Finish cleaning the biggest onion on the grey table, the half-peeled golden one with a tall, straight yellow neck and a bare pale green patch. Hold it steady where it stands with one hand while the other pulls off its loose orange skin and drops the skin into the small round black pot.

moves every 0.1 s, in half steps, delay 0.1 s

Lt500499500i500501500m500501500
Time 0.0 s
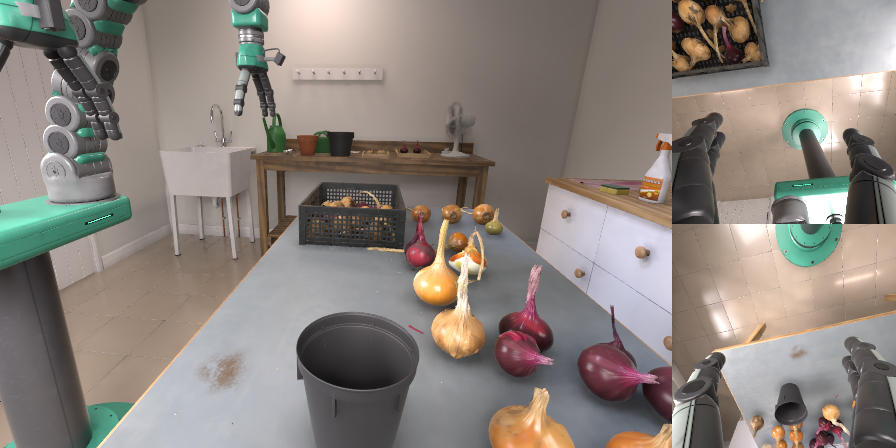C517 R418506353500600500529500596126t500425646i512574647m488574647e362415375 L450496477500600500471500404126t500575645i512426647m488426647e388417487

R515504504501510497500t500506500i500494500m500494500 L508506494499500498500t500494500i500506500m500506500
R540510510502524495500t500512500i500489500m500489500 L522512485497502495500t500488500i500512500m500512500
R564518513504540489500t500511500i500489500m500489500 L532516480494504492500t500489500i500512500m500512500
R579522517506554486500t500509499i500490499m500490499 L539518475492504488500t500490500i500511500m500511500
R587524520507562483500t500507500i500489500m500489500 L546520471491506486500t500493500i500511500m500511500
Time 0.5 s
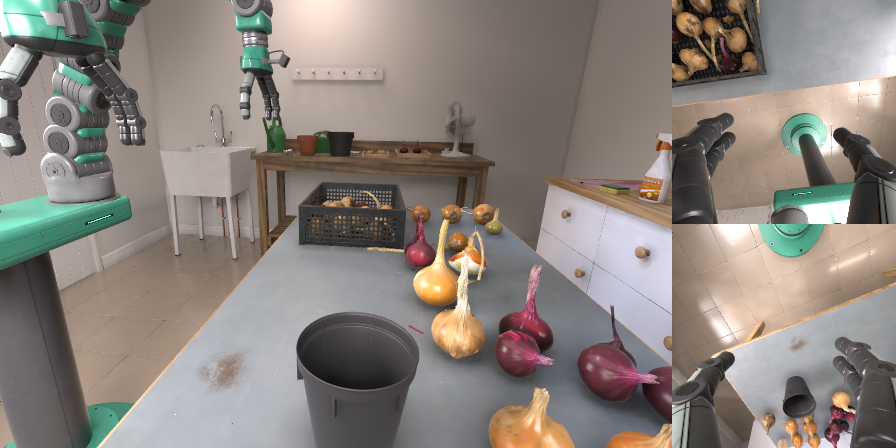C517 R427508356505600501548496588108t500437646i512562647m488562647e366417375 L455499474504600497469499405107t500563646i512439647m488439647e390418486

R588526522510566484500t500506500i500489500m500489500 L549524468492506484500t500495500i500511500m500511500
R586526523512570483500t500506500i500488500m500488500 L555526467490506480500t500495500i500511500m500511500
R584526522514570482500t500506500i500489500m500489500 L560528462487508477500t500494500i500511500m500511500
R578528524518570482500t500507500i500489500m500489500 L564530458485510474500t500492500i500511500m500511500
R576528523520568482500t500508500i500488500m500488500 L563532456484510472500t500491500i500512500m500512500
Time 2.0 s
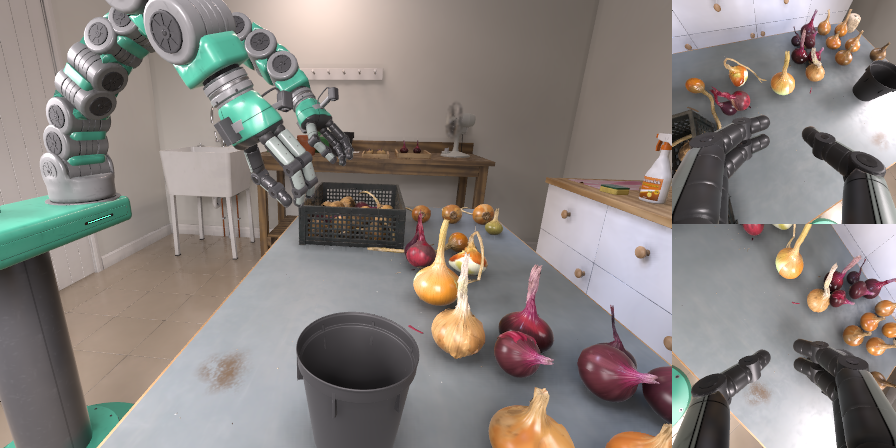C517 R487529374549586509563472428023t500478646i512518647m488518647e396440381 L504522442554572457444493418036t500528645i512476645m488476645e411443490

R569536524540558487500t500503499i500499499m500499499 L565536455484508472500
R570538526542558486500t500509498i500496499m500496499 L564538458485508474500e531602490
R574542529544558485500t500499502i500505502m500505502 L564544458485508474500e528608471
R574546529547556486500i500504501m500504501 L565542460487506473500e525610455
R578546529547554486500 L559542461489506477500e521606443
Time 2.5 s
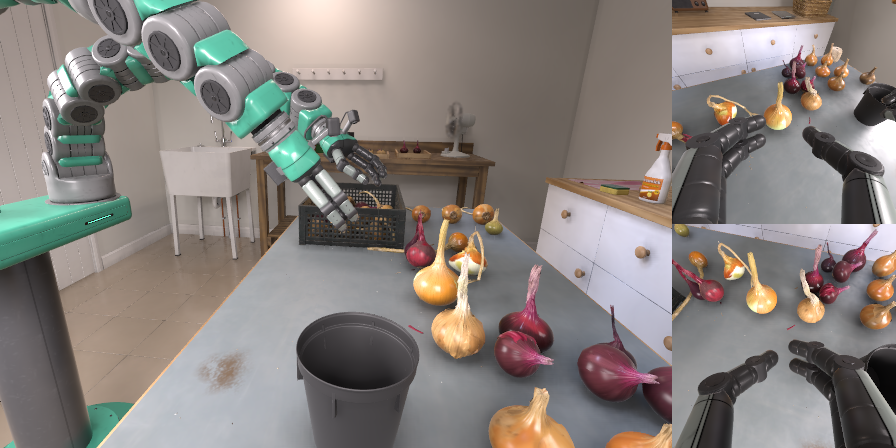C517 R505539381563577511516501401013t500484644i512514646m488514646e406453383 L521531430563553443435495424040t500529645i512472646m488472646e421467488

R581552530549552487500 L555534462490504478500e521598441
R581558530547546486500 L551530467490504480500e522586445
R580564528540538485500 L544526468492502484500e520580448
R571566523526526490500 L539522470495502489500e518570454
R564560518 L534518470497500493500e518558458
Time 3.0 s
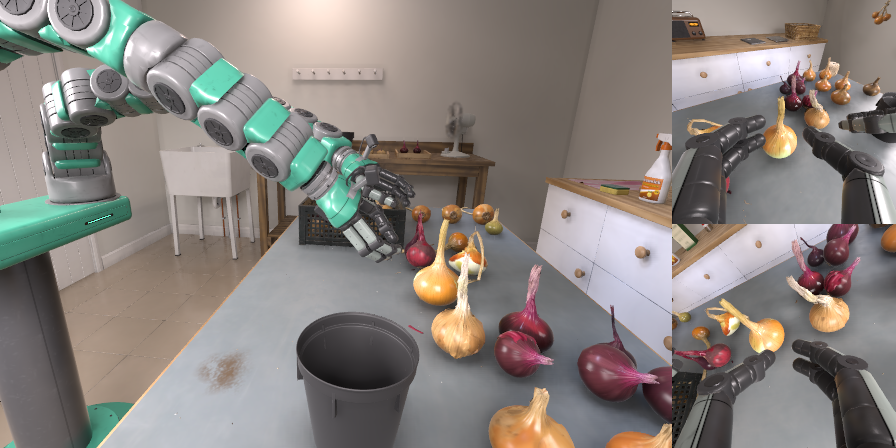C517 R526553388574566512480539410018t500482646i512517646m488517646e419471384 L534540421567540437432499427040t500529645i512472646m488472646e428490475

R553552514503504496500 L527522474
R541548511 L525518479
R529532508 L517516485
R513516505 L506508490
hold
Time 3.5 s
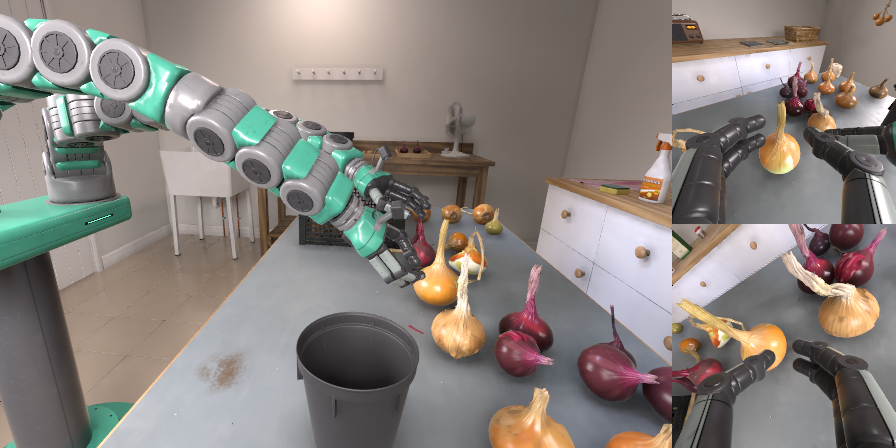C517 R536564391575565512477542412018t500482646i512517646m488517646e428488385 L540544415568538437432500427040t500529645i512472646m488472646e432501467

L500500500
hold
hold
R507502501 L515508490
R513504505 L530518479t500497500i500502500m500502500
R519504507 L534524475t500495500i500504500m500504500
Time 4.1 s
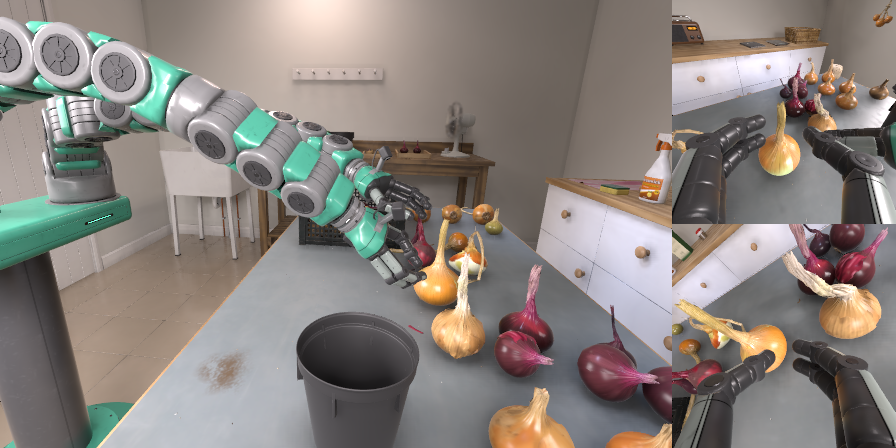C517 R537565391575565512478542412018t500482646i512517646m488517646e429489385 L541545415568537437432500427040t500529645i512472646m488472646e433502466

R521502507 L533520475t500495500
R521504507 L527518478t500495500i500504500m500504500
R520508508 L522516481t500495500i500504500m500504500
R519508507 L518510482t500495500
R517508507 L516508488t500495500i500504500m500504500
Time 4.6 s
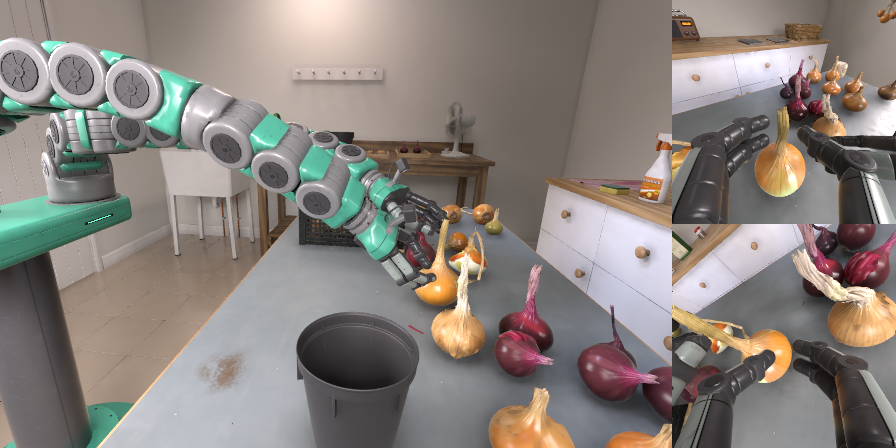C517 R542566393575565511477542412018t500482646i512517646m488517646e432494387 L549550409568538437432500427028t500522645i512477646m488477646e440512463

R515508508 L510506493t500495500i500504500
R513506505 L503504496t500495500m500504500
R513504505501500497500 Lt500495500i500504500m500504500
R512506506 Lt500495500
R510512506 Lt500495500i500504500m500504500
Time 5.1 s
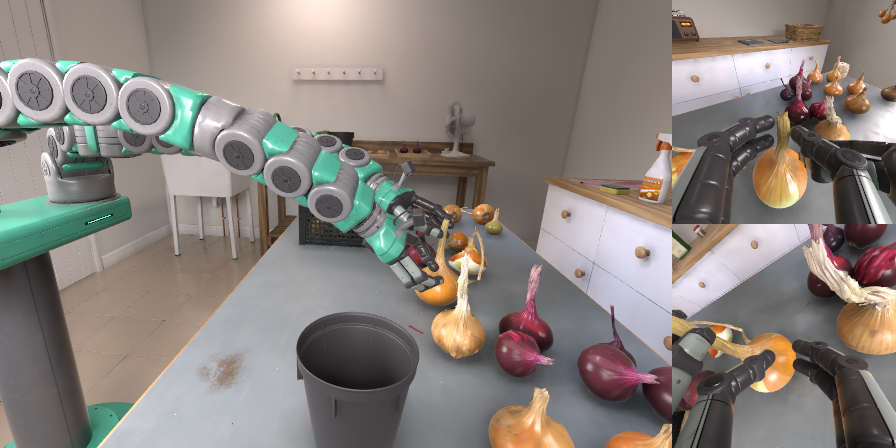C517 R545568395575565512478542412018t500482646i512517646m488517646e434499388 L551551407568537437432500427015t500515645i512482646m488482646e442515462

R507518510 Lt500495500i500504501m500504501
R502518504 Lt500501500i500499501
R496516497 Lt500498499i500501500m500501500
R494520492 Lt500494497i500504498m500503498
R494520492 Lt500490496i500507497m500505497
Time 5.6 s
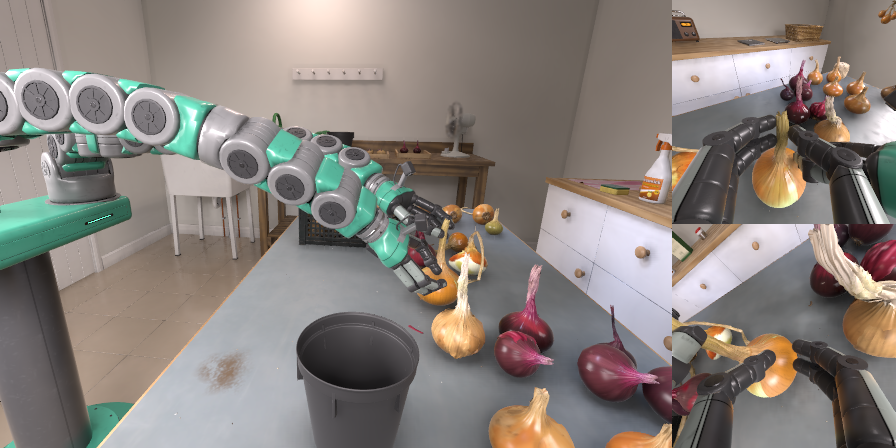C517 R547570395576564512478543412018t500482645i512517646m488517646e435502388 L551551407568537437432500427011t500512646i512484647m488485647e442515462

R492522493 Lt500490496i500507497m500507497
R491518491
R489508486
R489494486 L501500502
R497476495 L502500504
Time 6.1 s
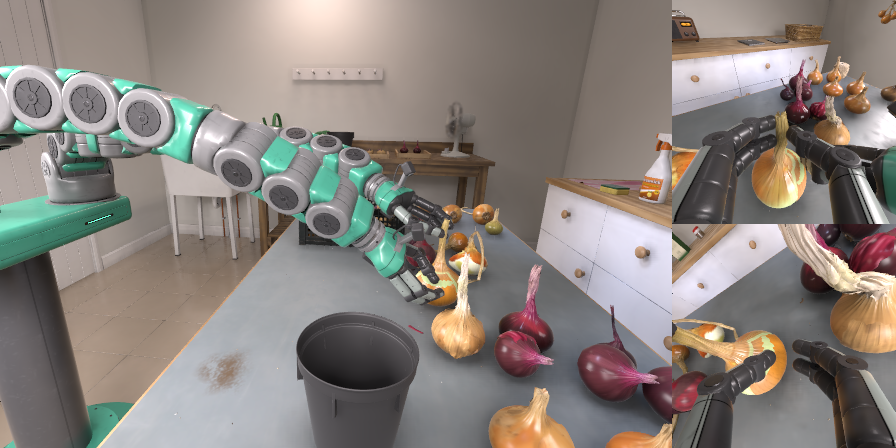C517 R545573392576564512478543412018t500482645i512517646m488517646e434502386 L551551407568537437432500427008t500510645i512485646m488485646e442515463

R508468512 L503500505
R516478528 L503500505
R517492532 L503500505
R512500521
L503500501
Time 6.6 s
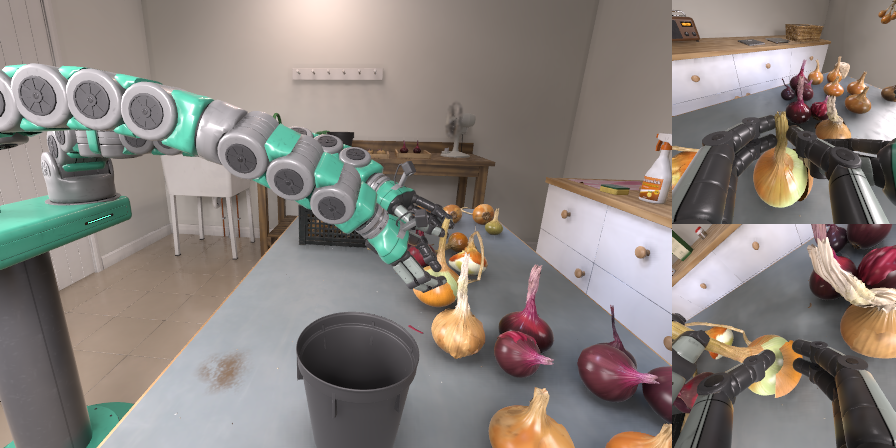C517 R547568396576564512478542412018t500482646i512517646m488517646e435500389 L551551408568537437432500427008t500510645i512485646m488486646e443515463

hold
hold
R501508497
R502514495
R499518489
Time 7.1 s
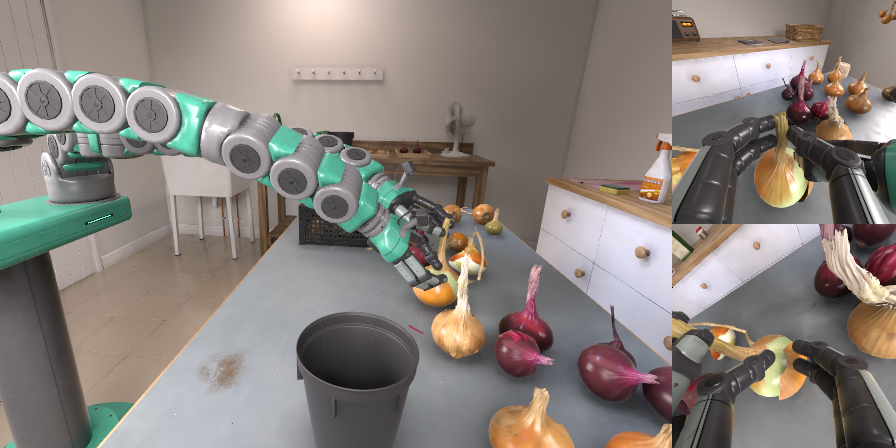C517 R547569397576564512478542412018t500482646i512517646m488517646e435501390 L552551408568537437432500427008t500510645i512485646m488486646e443515464

R498516486
R497518484
R496520482
R495524480
R493522481i500498500m500498500
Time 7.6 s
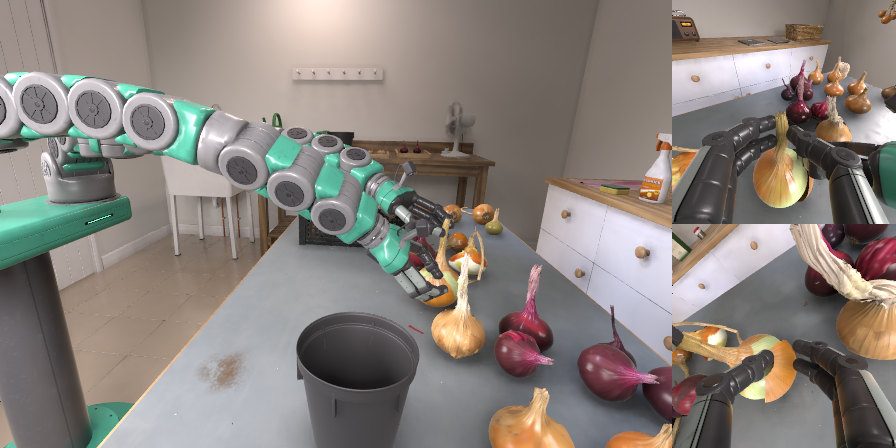C517 R547573393576564512478543412019t500481646i512517646m488517646e435504387 L552551408568537437432500427008t500510645i512485646m488486646e443515463

R493518481i500495500m500495500 L499500498
R493516486
R496514491i500495500m500495500
R497512493i500495500m500495500
Ri500495500m500495500 L500504500
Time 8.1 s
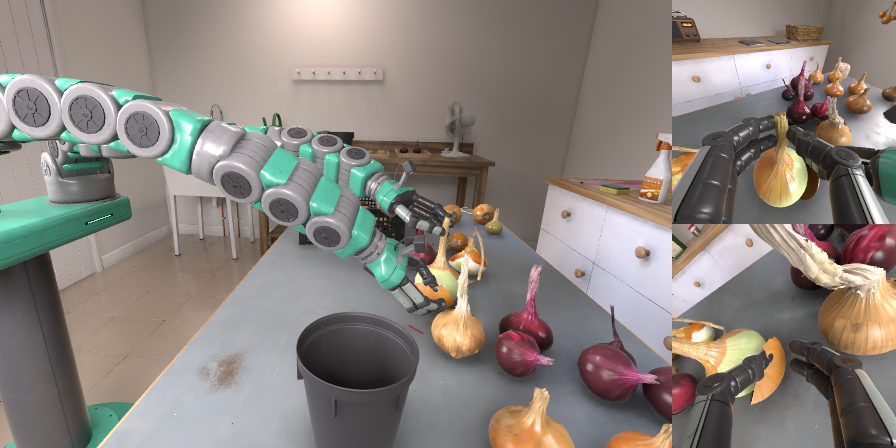C517 R545578389576564512478542412015t500481646i512512646m488512646e435506383 L552551408568537437432500427008t500510645i512485646m488486646e443515463

R499504498i500495500m500495500
R499502498i500495500m500495500
Rt500503499i500499499m500499499 L499504498
R498498496t500506498i500498499m500498499 Li500507498m500508497
R497498495t500509497i500497498m500497498
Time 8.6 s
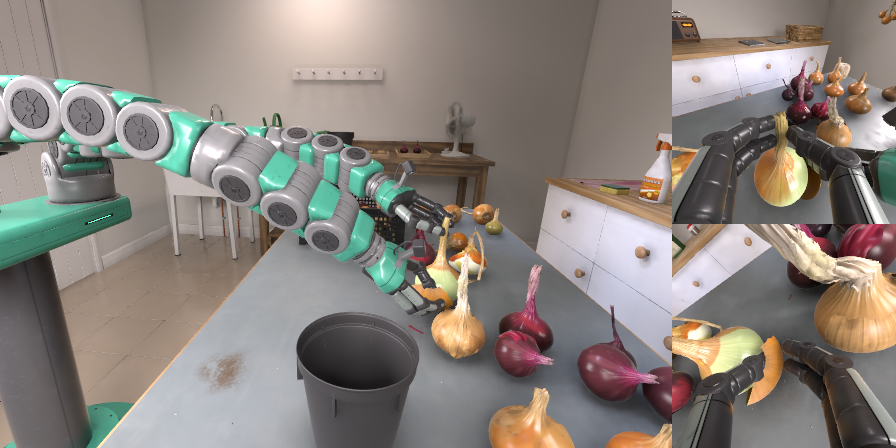C517 R545579389576564512478542412008t500481646i512506646m488506646e435507383 L552551408568537437432500427008t500510645i512485646m488485646e443515464

R496496491t500509497i500496498m500496498
R494494487t500508497i500496498m500496498
R493488486t500505498i500498499
R493484490t500503499
R489478492t500503499m500494498
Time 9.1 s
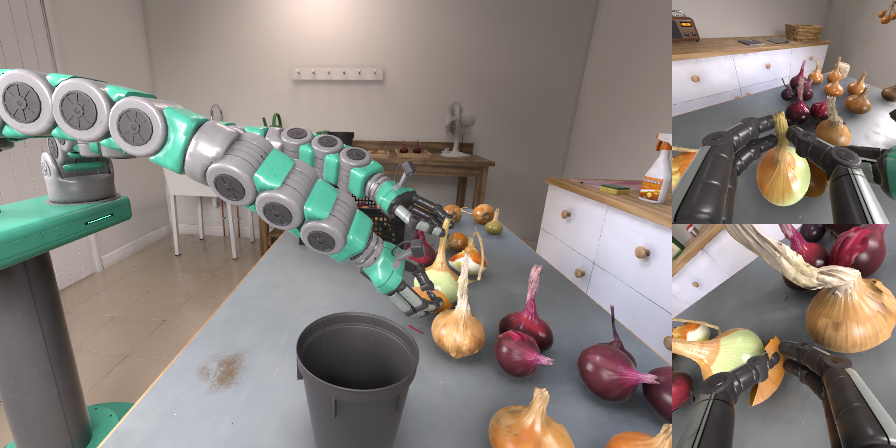C517 R544577386576564512478542412000t500487644i512502644m488506646e434505381 L551551408568537437432500427008t500510645i512484647m488486646e443515463

R487474495t500504499i500499500 L500500500
R488470494
R495470498t500505498m500493497
R500480500i500499500m500493497
hold
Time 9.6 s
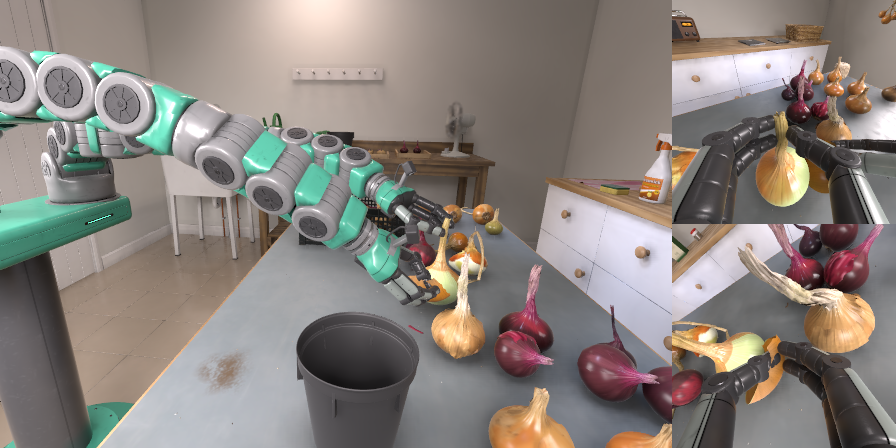C517 R541571385576564512478542412000t500488644i512501644m488505646e432498380 L552551408568537437432500427008t500510645i512484647m488486646e443515463

R501500502t500504499i500498500
Ri500497499m500497499
R500494500i500496498
R496468500t500504499i500495498
R490436498
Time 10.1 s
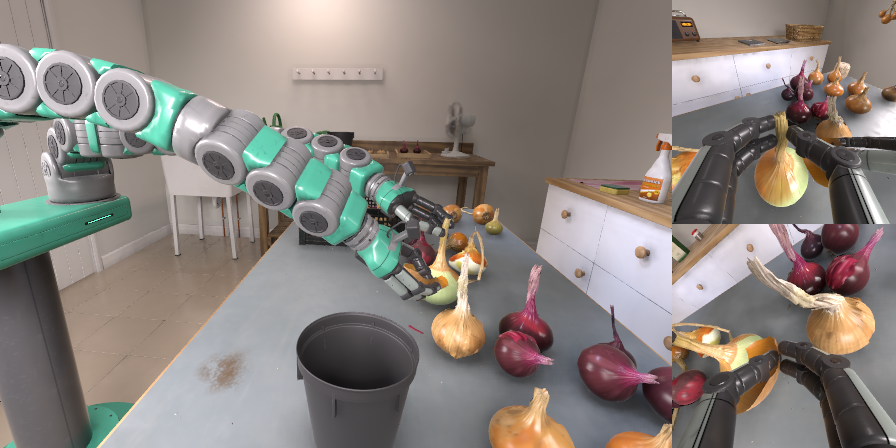C517 R541569385576564512478542412000t500489644i512502645m488502645e432497380 L552551408568537437432500427008t500510645i512485647m488486646e443515463

R485412492
R481404483499500503500t500505498m500496499
R475406467495500507500
R468420451490498511500
R459438429487498515500i500495498
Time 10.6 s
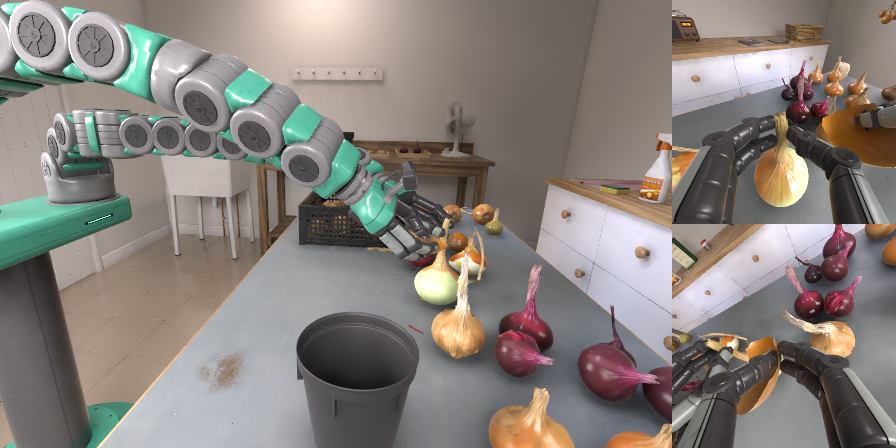C517 R537549382575565511478541412000t500489644i512501645m488502645e426480379 L552551408568537437432500427008t500510645i512485647m488486646e443515463

R454458413485498516500
R452478405485498519500
R453488403483496519500
R453494403483496519500
R453496403482498518500
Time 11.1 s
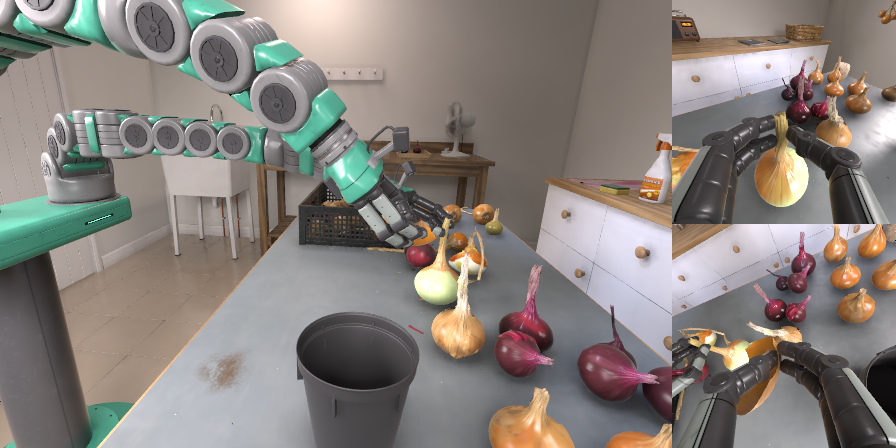C517 R526539361566575503475526407000t500488644i512500645m488502645e420468369 L552551408568537437432500427008t500510645i512485647m488486646e443515463

R451500404482498518500
R452502405484498517500
R453506407485498516500
R453510412485498516500
R456512419488498512500
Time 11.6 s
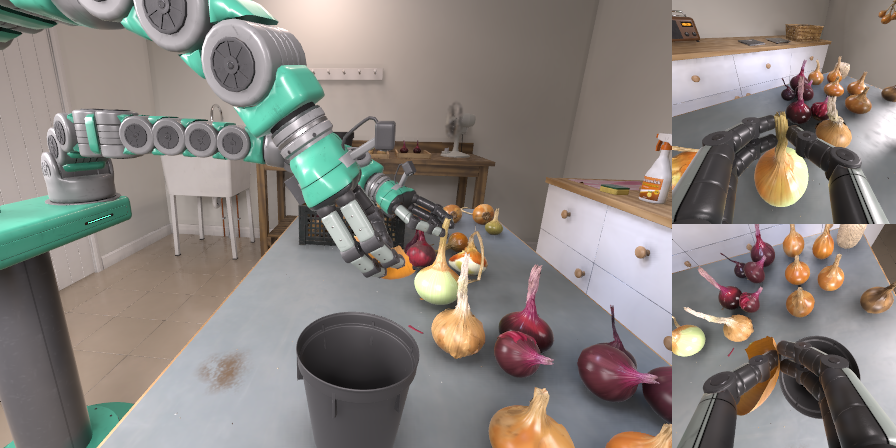C517 R513539336555583493475509404000t500488644i512500645m488502645e416465358 L552551408568537437432500427008t500510645i512485647m488486646e443515463

R463514433492500511500
R476510460495500507500
R491504486
hold
hold
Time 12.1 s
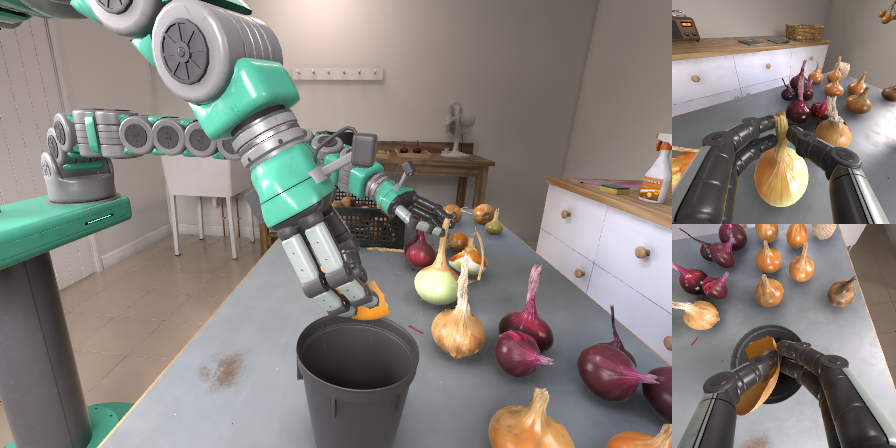C517 R506541322549587488476500403000t500488644i512500645m488502645e414465352 L552551408568537437432500427008t500510645i512485647m488486646e443515463

R504524505492500502500i500494497
R509548509484500503500
R508558512480500505500
R505548506484500503500t500504499i500496498m500497499
R504540503490500503500t500501500i500499500m500499500
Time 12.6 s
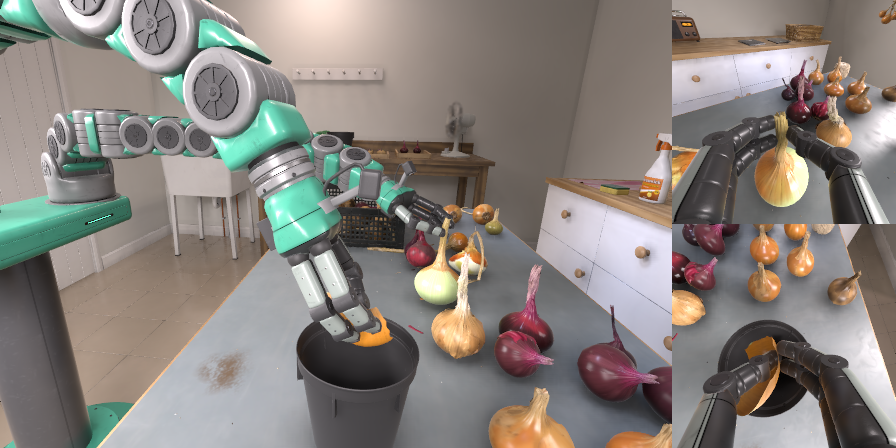C517 R507550323546586479476489404000t500488644i512500645m488502645e417469356 L552551408568537437432500427008t500510645i512485647m488486646e443515463

R500532500t500499500i500501500m500501500
R500522500i500502500m500501500
R500510500t500498500i500502500m500502500
Rt500498500i500503500m500503500
Rt500494500i500508500m500508500
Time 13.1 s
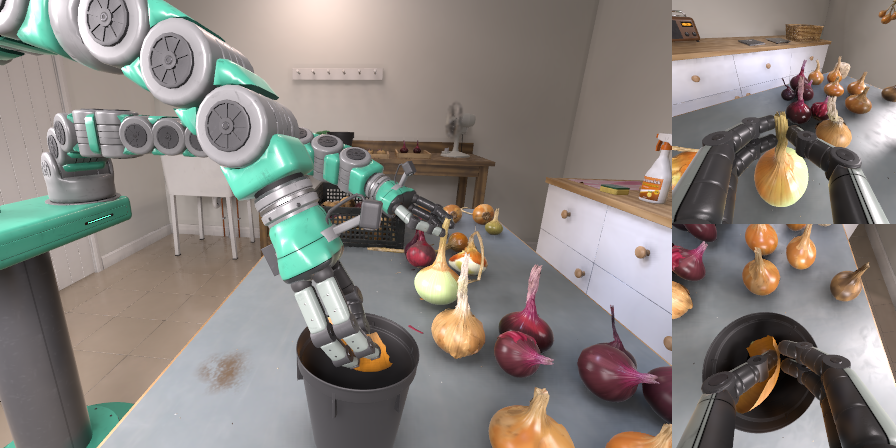C517 R507556323545586477476487404000t500486645i512502645m488504646e419473358 L552551408568537437432500427008t500510645i512485647m488486646e443515463

Rt500489500i500516501m500515500
Rt500491501i500516502m500514501
Rt500496501m500510501 Lt500494497i500505498m500507497
R498488501t500501501 Lt500498499i500502499m500503499
R495474503t500500499i500504500m500504500 L497500499t500501500i500499500m500499500
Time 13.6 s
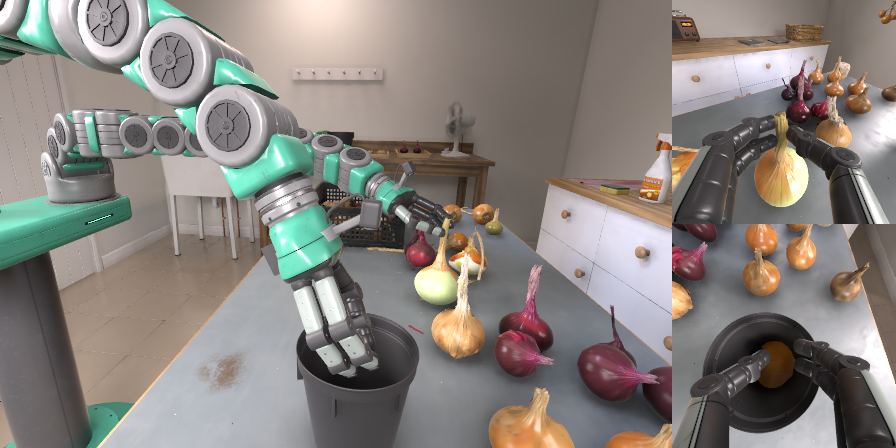C517 R507556323545586477476487404026t500476646i512519647m488519646e419473358 L552551408568537437432500427008t500511645i512485646m488486646e443515463

R493458503t500494500i500509500m500509500 L496500497m500498500
R489450505t500489500i500513500m500513500 L495498498t500501500i500498500m500498500
R489442505t500490500 L492496506t500502500i500497500m500498500
R489442505i500506500m500506500 L486490511t500506500i500495500m500495500
R489444505 L473480522t500513500i500490500m500489500
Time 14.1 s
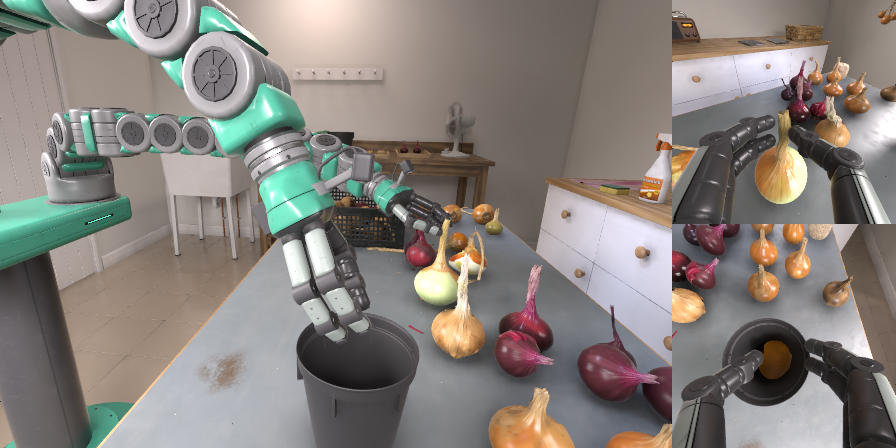C517 R505544325546586477476487404048t500467646i512532647m488532647e416466359 L550550408568537437432500427014t500513645i512482647m488483646e442514463

R489448505 L462468536t500517500i500486500m500485500
R491456504 L453454545t500516500i500487500m500486500
R494464505498500501500 L448450549i500493500m500492500e455426535
R495472504 L449446547m500497500e456428541
R496478502 L458448542e464430546
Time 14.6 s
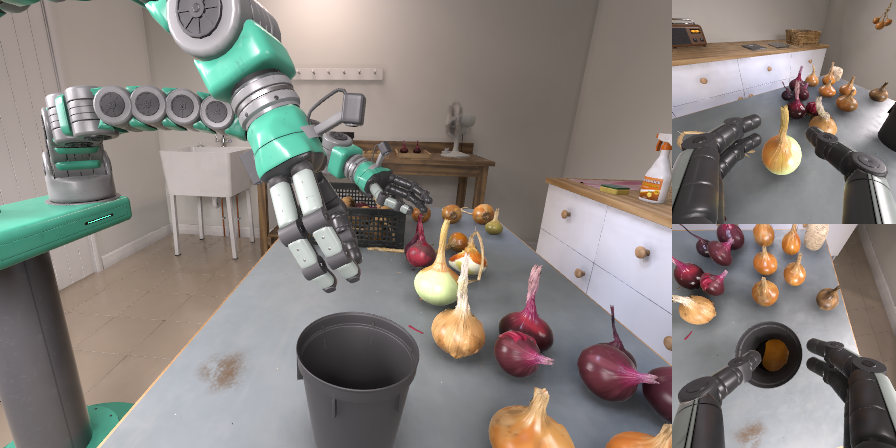C517 R502532326546586476476486404050t500466645i512533647m488533647e412458361 L539541419568537437432500427049t500533646i512467647m488467646e432500468

R498486501 L473464526e480450536
L488482512
hold
hold
L502498499
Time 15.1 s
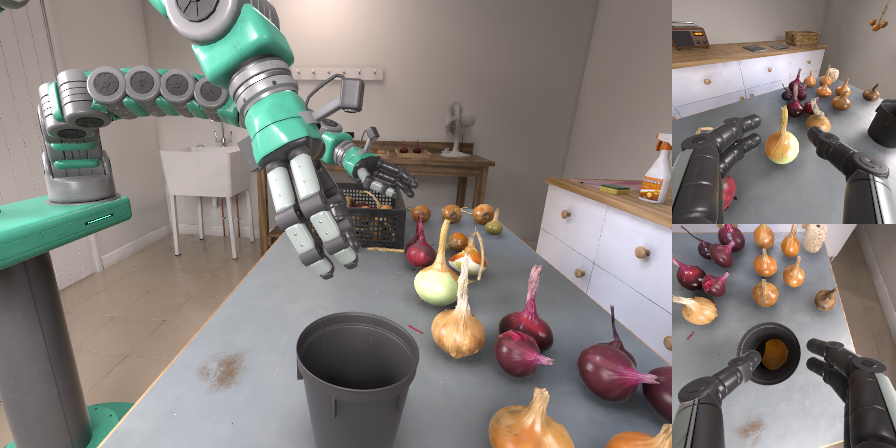C517 R502530326545586476476486404050t500466645i512533647m488533647e411456362 L534535424568537437432500427050t500534646i512467647m488467646e427491474

R500500500
L499498498
hold
hold
hold
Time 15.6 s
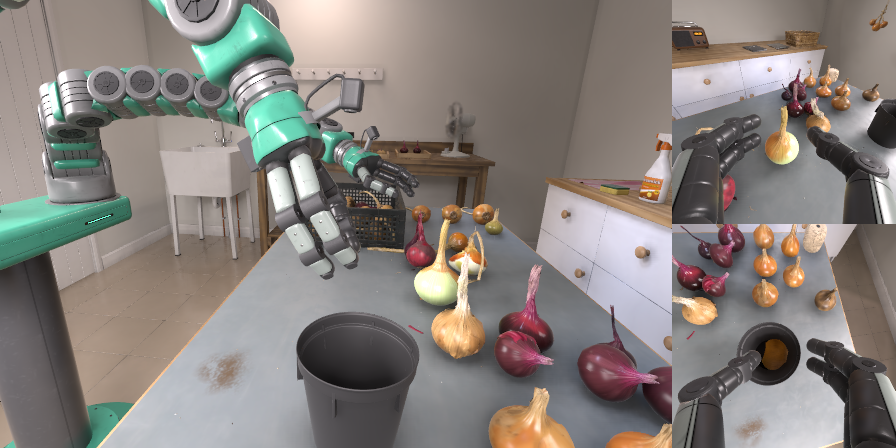C517 R502530326545586476476486404050t500466645i512533647m488533647e411456362 L534535423568537437432500427050t500534646i512467647m488467646e427490474

hold
hold
hold
hold
hold
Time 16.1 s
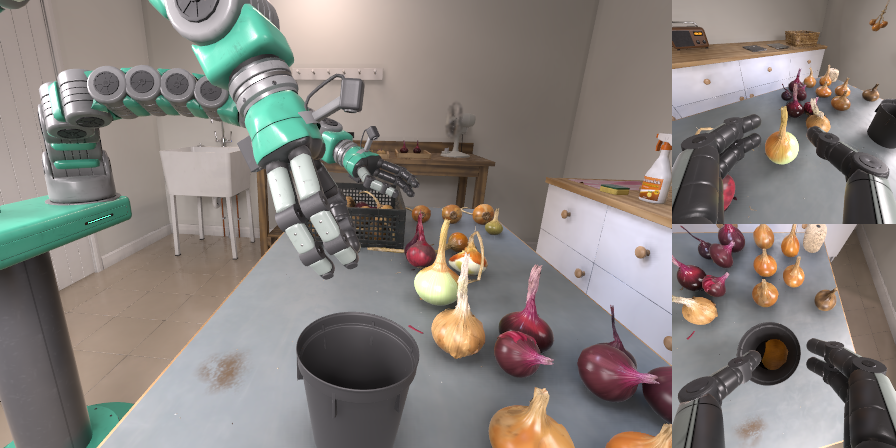C517 R502530326545586476476486404050t500466645i512533647m488533647e411456362 L534535423568537437432500427050t500534646i512467647m488467646e427490474

hold
hold
hold
hold
hold
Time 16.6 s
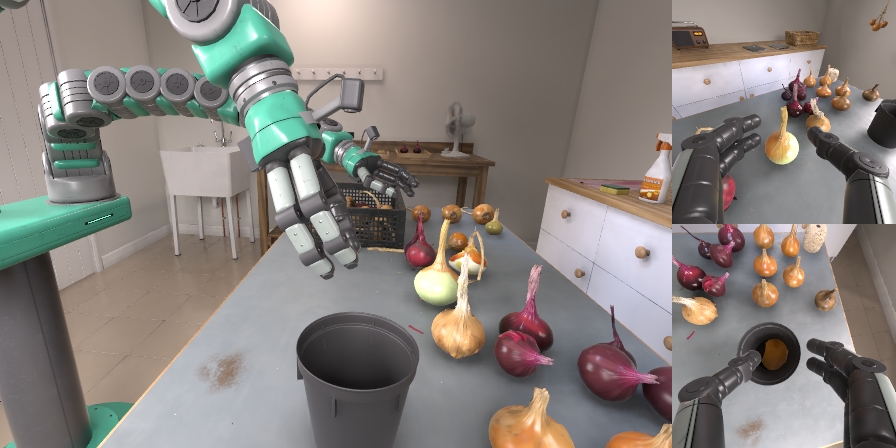C517 R502530326545586476476486404050t500466645i512533647m488533647e411456362 L534535423568537437432500427050t500534646i512467647m488467646e427490474

done
